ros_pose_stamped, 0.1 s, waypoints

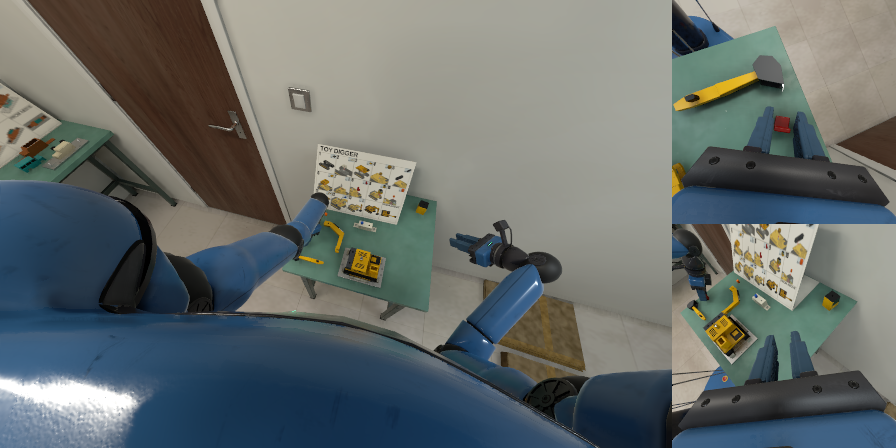R 508 -280 266, 49 58 -65, 76 -64 0, 21. L 468 277 26, -43 27 -86, 53 85 0, 30. Base. Camera 94 18 933, 48 13 -87, 27 -96 0
right_pose: {position: {x: 0.5083, y: -0.2795, z: 0.2659}, orientation: {x: -0.823, y: -0.382, z: -0.381, w: 0.177}}
right_gripper: {position: 0.0209}
left_pose: {position: {x: 0.4682, y: 0.2773, z: 0.0258}, orientation: {x: -0.267, y: -0.928, z: -0.073, w: 0.251}}
left_gripper: {position: 0.0300}
base: {forward: 0.0000, left: 0.0000, turn_left: 0.000}

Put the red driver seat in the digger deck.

right_pose: {position: {x: 0.5082, y: -0.2796, z: 0.2660}, orientation: {x: -0.821, y: -0.386, z: -0.381, w: 0.177}}
left_pose: {position: {x: 0.4678, y: 0.2770, z: 0.0261}, orientation: {x: -0.267, y: -0.927, z: -0.073, w: 0.251}}
left_gripper: {position: 0.0114}
base: {forward: 0.0003, left: 0.0001, turn_left: 0.000}
